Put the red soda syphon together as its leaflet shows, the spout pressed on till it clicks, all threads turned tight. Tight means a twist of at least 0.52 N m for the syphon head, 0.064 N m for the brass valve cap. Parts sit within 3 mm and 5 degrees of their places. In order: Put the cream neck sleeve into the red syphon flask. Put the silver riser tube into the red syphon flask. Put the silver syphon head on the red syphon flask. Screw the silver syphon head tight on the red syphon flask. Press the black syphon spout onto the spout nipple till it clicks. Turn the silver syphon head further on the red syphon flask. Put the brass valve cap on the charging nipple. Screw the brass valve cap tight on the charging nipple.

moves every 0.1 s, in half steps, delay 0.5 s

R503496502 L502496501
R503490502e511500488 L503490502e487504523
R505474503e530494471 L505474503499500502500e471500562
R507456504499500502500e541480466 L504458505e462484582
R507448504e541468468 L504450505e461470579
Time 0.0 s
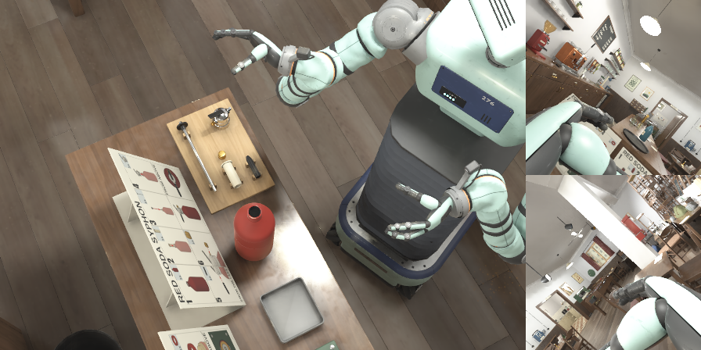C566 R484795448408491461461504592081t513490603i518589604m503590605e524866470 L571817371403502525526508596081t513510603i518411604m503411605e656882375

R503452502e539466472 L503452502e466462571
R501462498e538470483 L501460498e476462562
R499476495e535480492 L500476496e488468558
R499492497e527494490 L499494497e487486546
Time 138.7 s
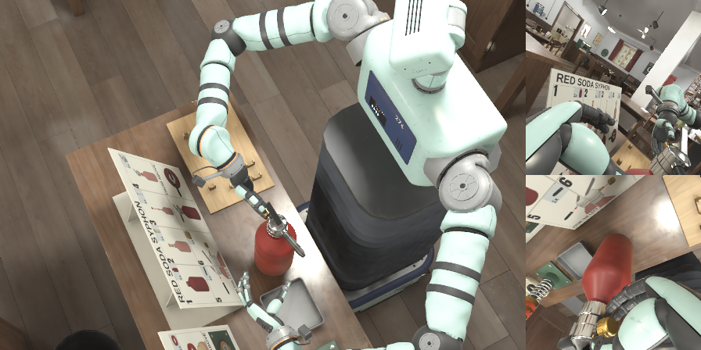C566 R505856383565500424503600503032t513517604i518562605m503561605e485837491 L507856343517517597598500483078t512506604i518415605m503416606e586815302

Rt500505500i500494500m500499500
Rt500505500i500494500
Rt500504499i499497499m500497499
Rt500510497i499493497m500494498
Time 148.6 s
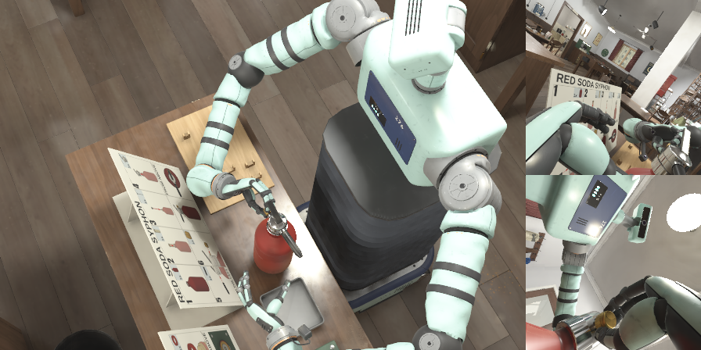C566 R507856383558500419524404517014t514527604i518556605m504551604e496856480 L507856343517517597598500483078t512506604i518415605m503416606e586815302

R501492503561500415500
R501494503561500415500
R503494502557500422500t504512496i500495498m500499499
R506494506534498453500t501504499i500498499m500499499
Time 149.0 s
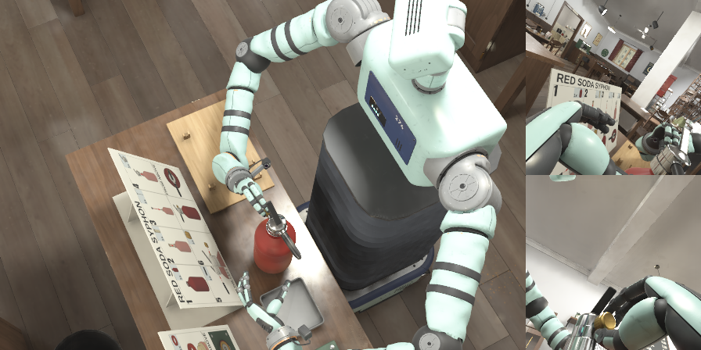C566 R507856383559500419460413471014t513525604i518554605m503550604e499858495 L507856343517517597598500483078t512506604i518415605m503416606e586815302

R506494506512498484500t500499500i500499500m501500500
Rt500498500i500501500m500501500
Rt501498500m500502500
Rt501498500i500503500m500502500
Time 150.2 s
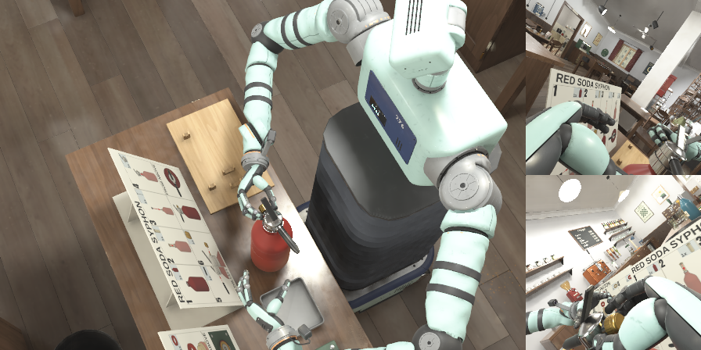C566 R507855383559500419419491442030t512518604i518561605m503560604e507862505 L507856343517517597598500483078t512506604i518415605m503416606e585815302

R494498518448508574500e457460491
R495498516440504583500e470482471
R502500508439498585500
R505500503441498586500
R506498501441498586500
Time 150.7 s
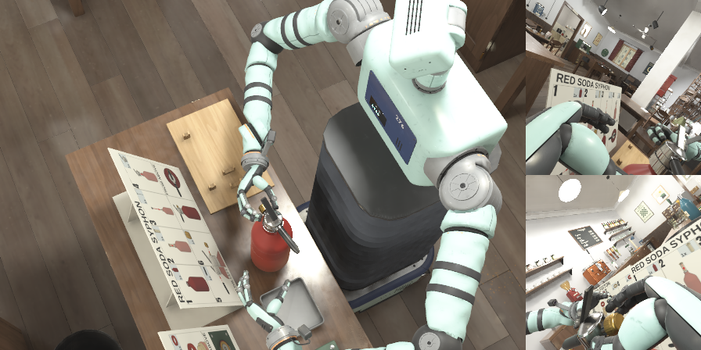C566 R506855383558500419420486442032t512517604i518561605m503562605e504859505 L507856343517517597598500483078t512506604i518415605m503416606e585815302

R506498501441498586500
R504498500441500586500
R502498501439500585500
R502500501441498586500
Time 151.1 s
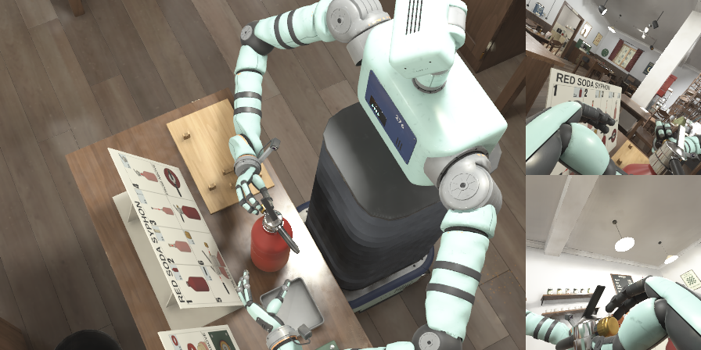C566 R505856386556500417450420467032t512517604i518561605m503562605e500858496 L507856343517517597598500483078t512506604i518415605m503416606e585815302

R502498501441498586500
R502498501441498586500
R502498501441500586500e468448472
R500496500441500586500
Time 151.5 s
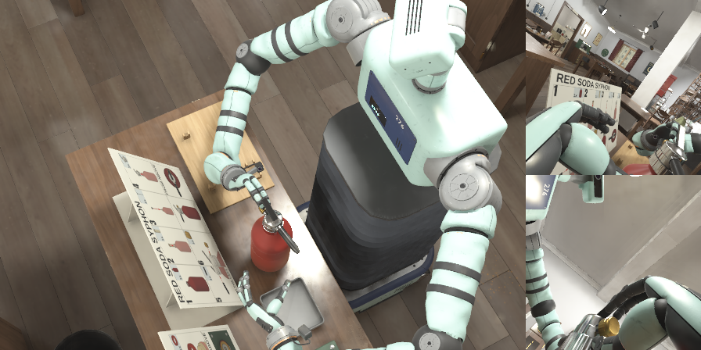C566 R506856386555500417513401509032t512517604i518561605m503562605e497857482 L507856343517517597598500483078t512506604i518415605m503416606e586815302

R499496502443500587500
R501496503443500587500
R499496502441500586500
R499496502441500586500
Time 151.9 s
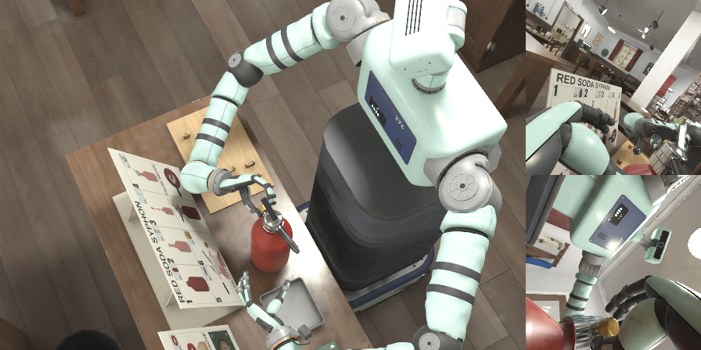C566 R506857386556499417567442546032t512517604i518561605m503562605e491848474 L507856343517517597598500483078t512506604i518415605m503416606e586815302

R499496502444500585500
R501496503445500584500
R501494503442500584500
R501494503442500584500
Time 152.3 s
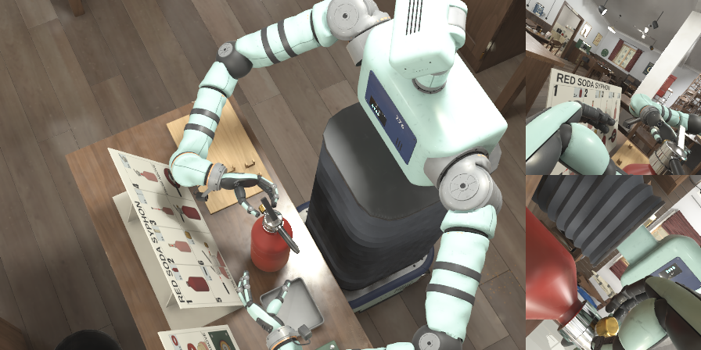C566 R505857385556499417581519555032t512517604i518561605m503562605e485839478 L507856343517517597598500483078t512506604i518415605m503416606e586815302

R501496503442500584500
R501496503446500577500t500502500i500498500m500498500
R502496501467502546500t500505500i500496500m500496500
R502498501488502514500
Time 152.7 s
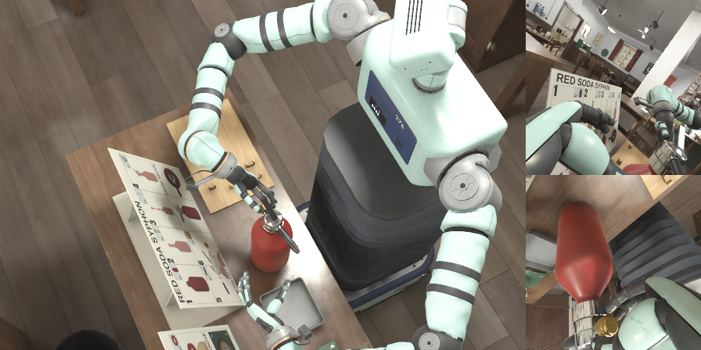C566 R505857385556500417545584531032t512517604i518561605m503562605e484835489 L507856343517517597598500483078t512506604i518415605m503416606e586815302

Ri500496500m500496500
R502498501501500498500t500503500i500496500m500496500
Rt500503500i500496500
Rt500503500i499500500m500496500
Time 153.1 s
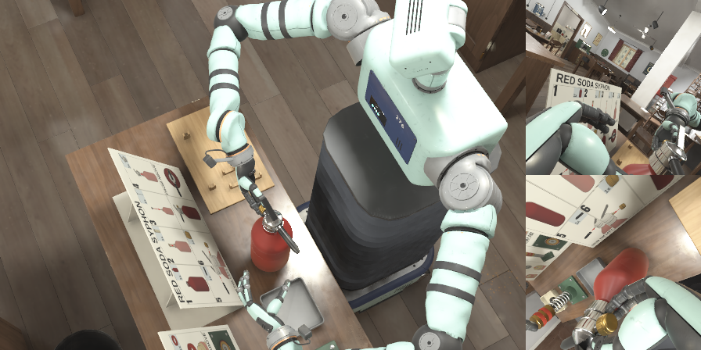C566 R505856385557500418487599491030t512518604i518560605m503561605e486836498 L507856343517517597598500483078t512506604i518415605m503416606e585815302

Rt500503500i500501500m500496501
Rt500499501m500496501
Rt500503499i500496499m500500499
Rt501510497i499492498m500498498
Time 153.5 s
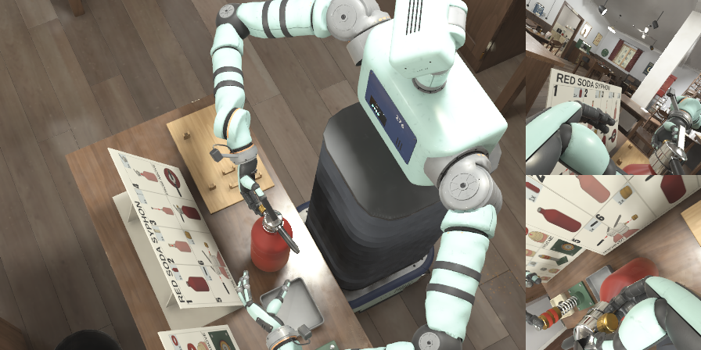C566 R505856385557500418484598489021t513523604i518556605m503556605e486836498 L507856343517517597598500483078t512506604i518415605m503416606e585815302

Rt501511497i499491498
Rt501511497i500491498m501497499
R501498503t502512496i500491497
Rt502513496i500489497m500495499
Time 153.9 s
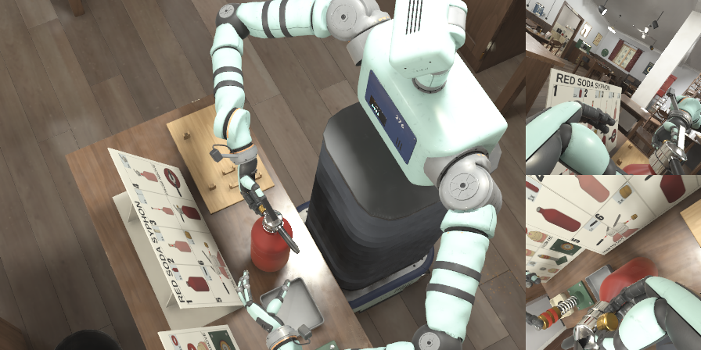C566 R505856385557500418485598489016t513526604i518555605m503553605e486836498 L507856343517517597598500483078t512506604i518415605m503416606e585815302

hold
Ri499490497
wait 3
R499498502
hold
hold
R501500503525500464500
R501502503552500426500e488496454
R502500501562500413500t502517495i499490497m501498499
R502500501560500412500t503520493i499490497m501498499
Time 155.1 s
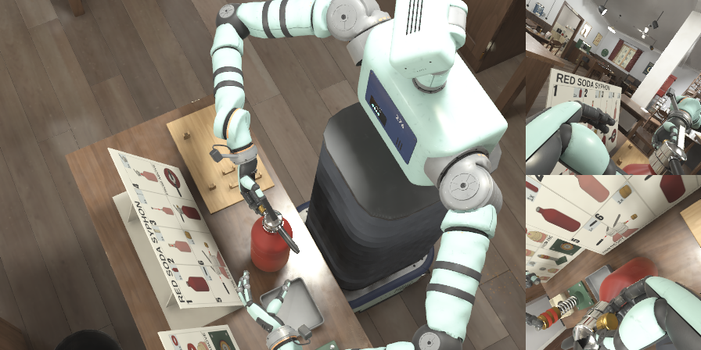C566 R505856385557500418485598489015t512526604i518554605m503552605e486836498 L507856343517517597598500483078t512506604i518415605m503416606e585815302

R501500503560500412500t504523491i499489496m501497498
R502500504560498412500t505522492
R504498505560498412500t506522492
R504498505562500413500i500489496
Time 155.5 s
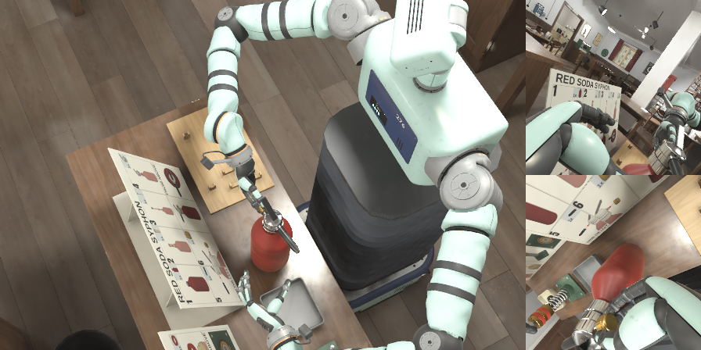C566 R505856385556500417521597514015t512524604i518552605m503551605e484836490 L507856343517517597598500483078t512506604i518415605m503416606e585815302

R505498503561500415500
R505500503559500414500
R505498503558500411500
R505498503560500412500t507521492
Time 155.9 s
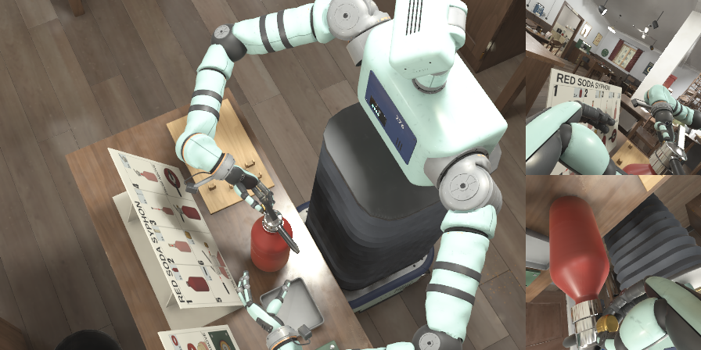C566 R505856385556499417573548549014t510525604i517552605m504551604e484838479 L507856343517517597598500483078t512506604i518415605m503416606e585815302

R505498503560498412500
R505496503558500411500
R505496503560500412500
R502496504560500412500t506520493i499486495
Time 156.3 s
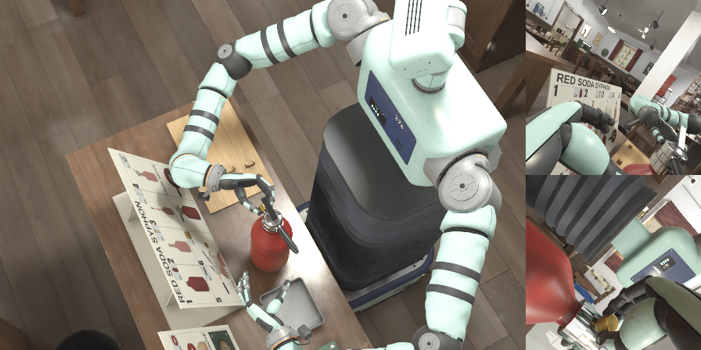C566 R505856385556500417579470553014t510525604i518552605m504552604e489846474 L507856343517517597598500483078t512506604i518415605m503416606e586815302

R501496503558502411500
R501494503558502411500
R502494504560500412500t503521492m499497499e510498566
R501494503560500412500
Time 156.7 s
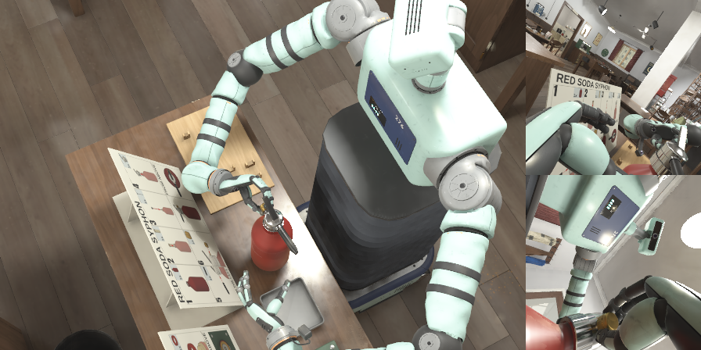C566 R506856385556500417536410524014t512526604i518554605m504552604e496855480 L507856343517517597598500483078t512506604i518415605m503416606e586815302

R501492503558500411500
R501492503558502411500m500498500
R502494501559502414500
R503496502556498419500
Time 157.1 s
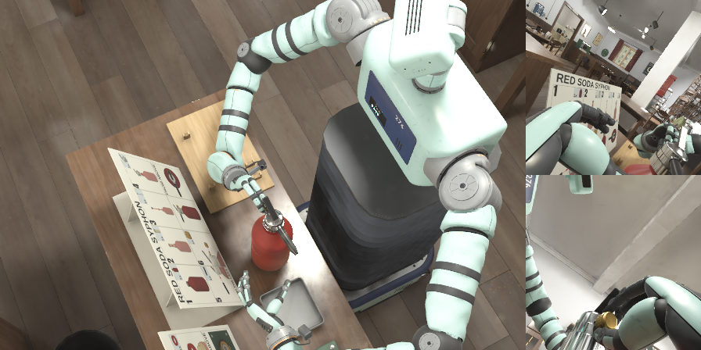C566 R505856385556500417471406480014t514525604i519553605m504551604e500858494 L507856343517517597598500483078t512506604i518415605m503416606e586815302

R505496503534498448500t506519493m501494498
R503498502513500482500
Rt507517494i498489496
Rt508519493i498488496m501493497
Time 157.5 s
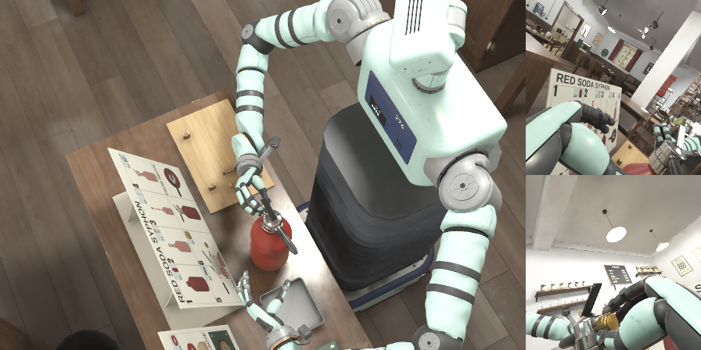C566 R505856385556500417423461449014t512526604i519553605m503552605e505859505 L507856343517517597598500483078t512506604i518415605m503416606e585815302

hold
R503498502501500498500
R503498499509500484500i498487495
R503496499520500470500
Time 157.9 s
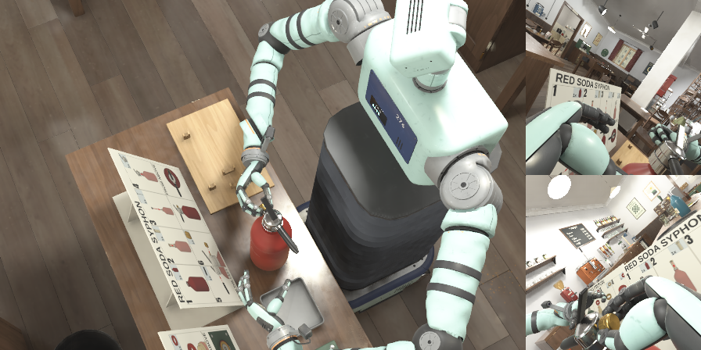C566 R505856385557500418418498443014t511527604i519552605m503554606e512865506 L507856343517517597598500483078t512506604i518415605m503416606e585815303

R502496501518500476500
hold
R503500499
hold
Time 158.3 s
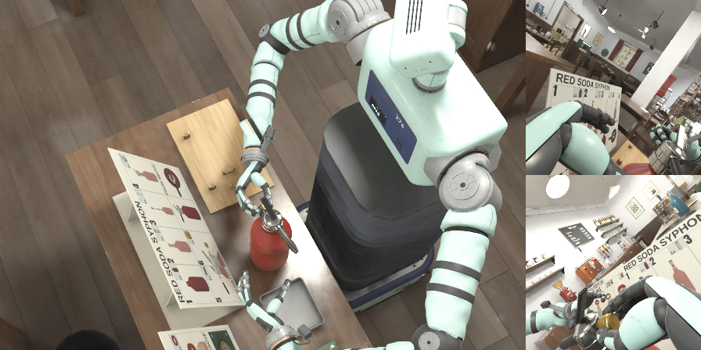C566 R505856385556500417417501444014t512527604i519553605m504553605e514867506 L507856343517517597598500483078t512506604i518415605m503416606e585815302

R504500500501500498500t501518493i499489496
R503500499512500484500
R503500499522500469500
R503502499516500477500
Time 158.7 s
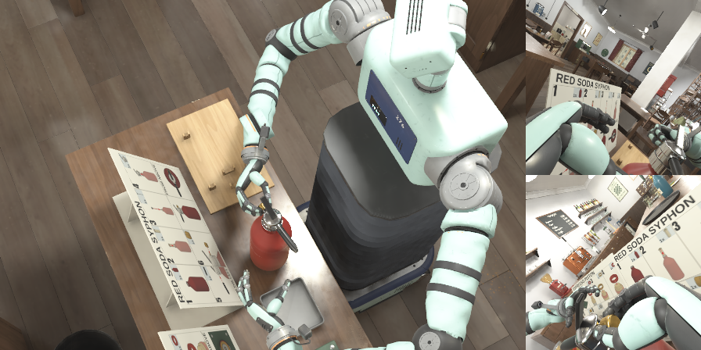C566 R505855385556500417419517444012t516527604i518551604m504554605e517869504 L507856343517517597598500483078t512506604i518415605m503416606e585815302

hold
R503504502503500499500t498516494i500492497m500492497
hold
hold
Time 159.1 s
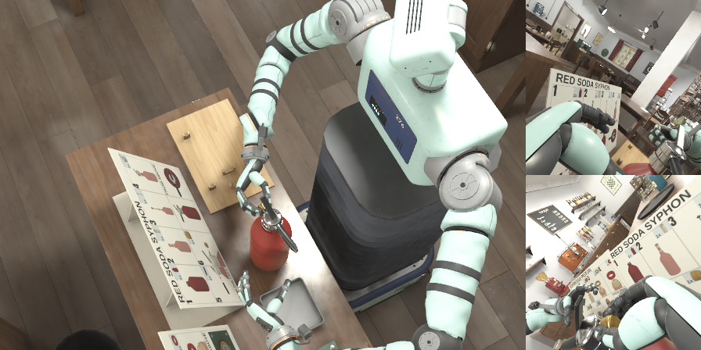C566 R505855385556500417421531447011t517528603i517550604m504554605e517869503 L507856343517517597598500483078t512506604i518415605m503416606e585815302

R504502500495500509500t496516494
R504502500488500516500t497512496i499494498m500494498
R503502502493498512500t499504499i500498499m500498499
Rt500499500i500501500m500501500
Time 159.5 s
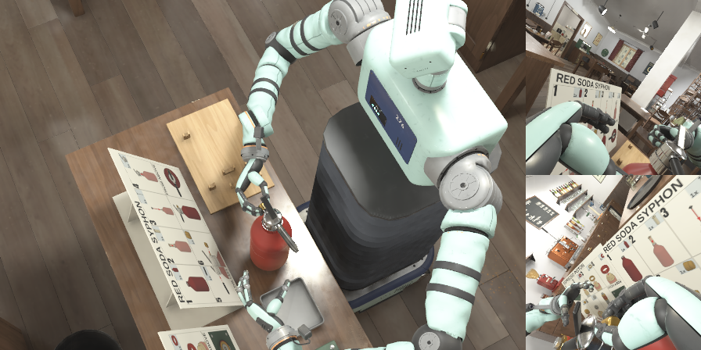C566 R505855385556499417422535447010t518529603i518549604m503554605e517869502 L507856343517517597598500483078t512506604i518415605m503416606e585815302

R504502500499500502500t500499500i500501500m500502500
Rt499498500i500501500m500502500
Rt499497500i500502500m500502500
Rt498493500i500506500m500505500
